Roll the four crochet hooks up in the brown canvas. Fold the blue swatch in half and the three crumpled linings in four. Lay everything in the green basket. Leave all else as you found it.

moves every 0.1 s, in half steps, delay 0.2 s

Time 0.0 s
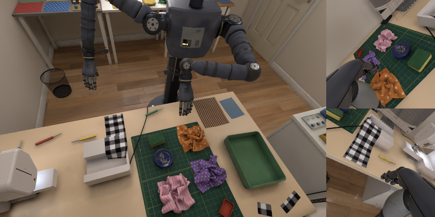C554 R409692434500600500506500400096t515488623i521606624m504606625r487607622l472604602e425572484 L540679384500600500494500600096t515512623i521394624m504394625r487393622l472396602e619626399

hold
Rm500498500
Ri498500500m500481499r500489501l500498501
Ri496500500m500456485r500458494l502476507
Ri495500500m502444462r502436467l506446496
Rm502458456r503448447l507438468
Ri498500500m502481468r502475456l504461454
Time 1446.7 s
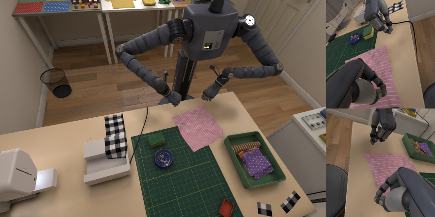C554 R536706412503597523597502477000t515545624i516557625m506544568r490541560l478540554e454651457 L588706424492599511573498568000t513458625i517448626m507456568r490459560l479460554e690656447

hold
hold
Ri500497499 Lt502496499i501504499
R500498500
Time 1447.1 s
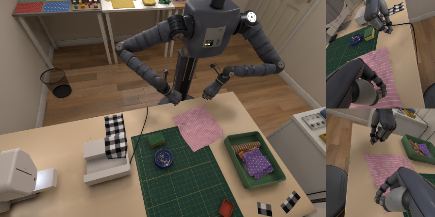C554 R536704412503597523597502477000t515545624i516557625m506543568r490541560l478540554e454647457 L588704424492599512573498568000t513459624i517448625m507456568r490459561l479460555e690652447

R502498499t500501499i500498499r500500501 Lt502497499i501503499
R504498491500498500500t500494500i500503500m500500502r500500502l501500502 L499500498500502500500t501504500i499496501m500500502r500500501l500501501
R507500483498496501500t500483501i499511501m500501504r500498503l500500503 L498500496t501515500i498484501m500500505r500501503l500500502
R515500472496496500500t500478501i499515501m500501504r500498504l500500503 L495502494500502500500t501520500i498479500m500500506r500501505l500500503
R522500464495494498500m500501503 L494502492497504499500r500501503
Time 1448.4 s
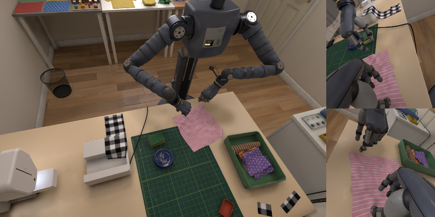C554 R550704390501599514600500491021t515521625i515572626m506543574r491540566l479539560e469663437 L584705419494599509578499562023t515479624i515427626m507456574r490460566l478461559e686651442

R543502457496490500500 L492502489497504499500
R543504457496488500500 L490502489497504499500
R546506458496488500500 L492502489497504499500
R548506462496488500500 L492502489497506499500
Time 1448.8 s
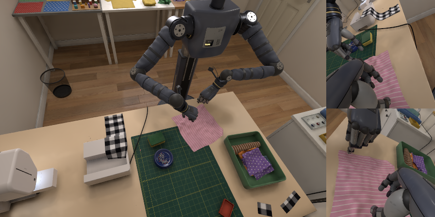C554 R559705380500599511600500500021t515521625i515572626m506543574r491540566l479539560e480668427 L582706416495600508580499560022t515479624i515428626m507456574r490460566l479461559e683651440

R549508463496490500500 L492502489
R550508465496490500500 L490502489497504499500
R550510467495488498500 L489502488497506499500
R550510470496490497500 L492502489
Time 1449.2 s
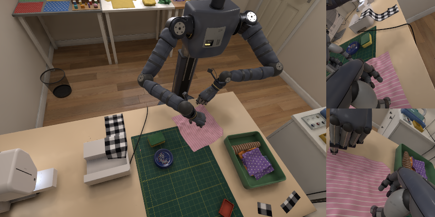C554 R570707371499600508600500508021t515521625i515572626m506543574r491540566l479539560e492670418 L580706414496600506582500557022t515479624i515428626m507456574r490460566l479461559e681650438

R543508475497492499500 L493502490498504501500
R536506479497492499500 L494500492
R527506486497494499500 L496500493499502498500
R516504492 L498500496499502498500
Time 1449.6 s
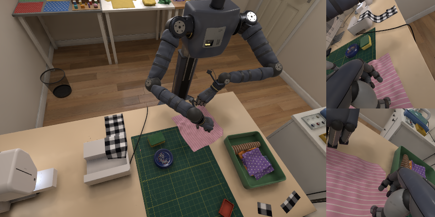C554 R579709365500600506599500515021t515521625i515572626m506543574r491540566l479539560e503670412 L579707412496600505584500555022t515479624i515428626m507456574r490460566l479461559e680650437

R507502496498498501500 L497500499
hold
hold
R504500500500498500500t500502500i499499500 L497502499t500499500i500501500
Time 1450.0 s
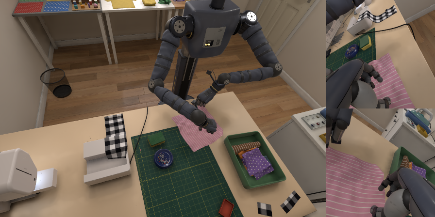C554 R581709364499600505599500517021t515521625i515572626m506543574r491540566l479539560e505670411 L578707411497600505584500554022t515479624i515428626m507456574r490460566l479461559e679649436

R508500498500496500500 L492506497
R516502496499492498500i500499500 L488510495497502499500
R521506493499488498500 L485514492497504499500
R526510493497486499500 L480518492497504499500
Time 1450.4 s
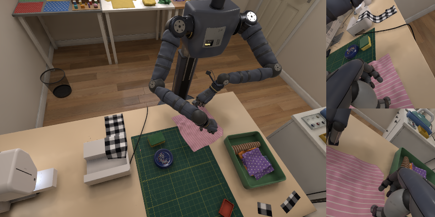C554 R583710364499600505598500520019t515523625i515572626m506543574r491540566l479539560e507670410 L577708410497600504584500554021t515478624i515428626m507456574r490460566l479461559e677650435

R527514491497484499500 L477522491496504497500
R527518491497482499500 L479526491496506497500
R525520492497482499500 L482528491496506497500
R521524493497482499500 L486532494496504497500
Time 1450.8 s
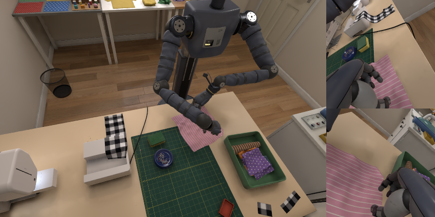C554 R589713362500600503595499532019t515523625i515571626m506543574r491540566l479539560e514669407 L572713408499600502586500550020t515478624i515428626m507456574r490460566l479461559e672652434

R520526494497482499500 L488532495495504498500
R517528493500484500500 L494534497496504500500
R516532492500488500500 L497534499497504499500e492508502
R513534495 L500530500
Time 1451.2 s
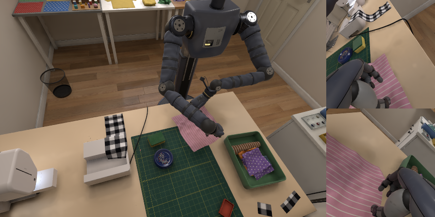C554 R592718360500600502590499543019t515523625i515571626m506543574r491540566l479539560e520668405 L570719407500600499588500548020t515478624i515428626m507456574r490460566l479461559e669655434

R510532497497498499500 L500524500
R505524497 L501520502
R504516498 L500512500
R502508499500500500500 L500506500
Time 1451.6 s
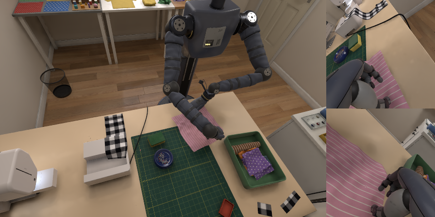C554 R595725359500600502588499547019t515523625i515571626m506543574r491540566l479539560e527668404 L570725407501600499588500547020t515478624i515428626m507456574r490460566l479461559e667657435

hold
hold
R497498499
hold
hold
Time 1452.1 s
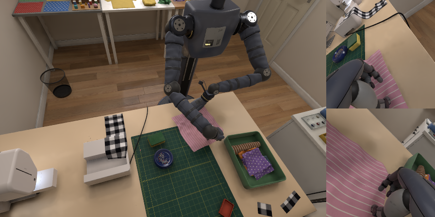C554 R595726359500600502588499547019t515523625i515571626m506543574r491540566l479539560e527668404 L570726407501600499588500547020t515478624i515428626m507456574r490460566l479461559e667658435

R501506502 L500506500
R501516502 L500516500
R500518500 L500520500
R500510500 L500516500
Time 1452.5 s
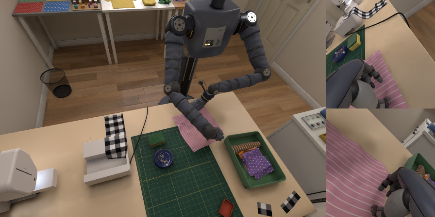C554 R595727359500600502588499547019t515523625i515571626m506543574r491540566l479539560e528668404 L570727407501600499588500547020t515478624i515428626m507456574r490460566l479461559e667659435

Ri500499500 L501512502
hold
L503510501
hold
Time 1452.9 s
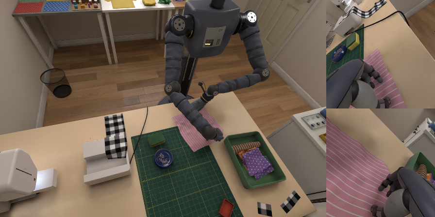C554 R595728359500600501588500547019t515523625i515571626m506543574r491540566l479539560e528668404 L570729407500600498588501547020t515478624i515429625m507456574r490460566l479461559e666659436

Rt500500499 Li500499500
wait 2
Li500499500
L501508502t501500501
R500506500
Li500499501
Rt501501501
L503506501
hold
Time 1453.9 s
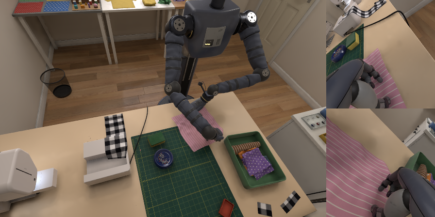C554 R595728359500600501588500547019t515523624i515571626m506543574r491540566l479539560e528668404 L570729407501600498588500547020t515477625i515429626m507456574r490460566l479461559e666659435

R500508500t500501501 Li500499500
hold
Lt501501500
hold
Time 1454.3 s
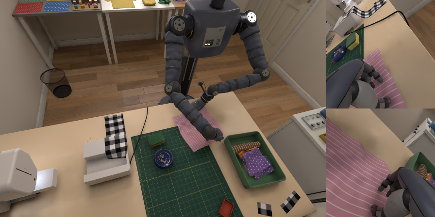C554 R595728359499600501588500547019t516523625i515571626m506543574r491540566l479539560e528668404 L570729407501600498588500547020t515477625i515428626m507456574r490460566l479461559e667659436

L500508500
R501508502 L503508501
R503508505t499500499 L505508504t501501500
R505510506 L508508507
R506508508 L509508509
R506506508 L509508509t501502500
R506506508 L509508509i500502500
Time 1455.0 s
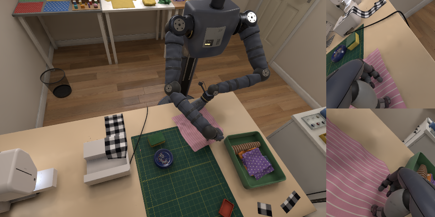C554 R596729359499600501588500547019t515523624i515571626m506543574r491540566l479539560e529669405 L570729407500600498588501547020t515477624i515427626m507456574r490460566l479461559e668659436

R506506508 L508508507
R503508505 Lt501502500i500503499
Rt501502500i499500499
hold
